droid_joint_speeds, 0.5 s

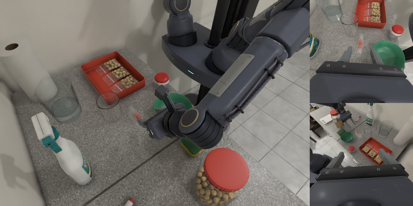R joints 16 -38 9 125 35 63 110, 294 -155 334, 56 59 -58, 74 -67 2, 110. L joints 28 39 12 78 24 72 64, 532 230 113, 5 -77 -63, -100 -4 -3, 56. Torso joints 514. Camera 712 517 579, -37 -53 -77, -80 59 -2

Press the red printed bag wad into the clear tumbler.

[0.00, 0.00, 0.00, 0.00, 0.00, 0.00, 0.00, 0.00, -0.08, 0.16, -0.03, -0.14, -0.09, 0.06, 0.02, 0.49, 0.000]
